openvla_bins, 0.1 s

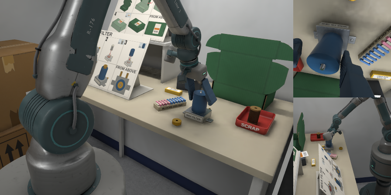R 185 -5 892, 22 78 59, -67 -32 67, 78. Camera 432, 3 -91 -41

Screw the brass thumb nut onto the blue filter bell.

124 118 119 126 126 128 134
